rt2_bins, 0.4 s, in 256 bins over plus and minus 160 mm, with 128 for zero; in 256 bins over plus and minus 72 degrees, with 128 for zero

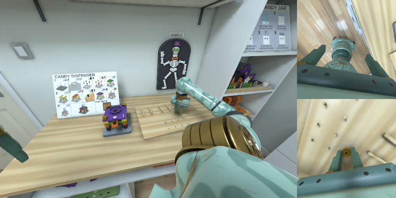R 238 -636 43, 0 -1 -100, 100 3 0, 25. L 412 17 285, 0 0 -100, 0 -100 0, 110. Base. Head -60 32. Camera 144 -78 479, 43 -73 -53, -86 -51 0

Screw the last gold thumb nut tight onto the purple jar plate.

0 160 159 156 129 128 150 218 128 128 128 128 128 128 0 128 128 128 128 128
